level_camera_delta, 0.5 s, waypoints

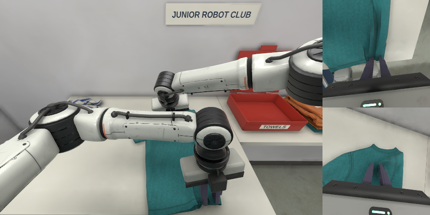R 51 446 444, 14 92 37, 99 -16 2, 20. L 136 445 135, 17 98 -14, 98 -15 12, 20. Base. Head 0 40. Camera 1250, 0 64 76, 100 0 0

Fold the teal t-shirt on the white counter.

R459487491500499508500 L464487502500502509500 B500500500 E500500
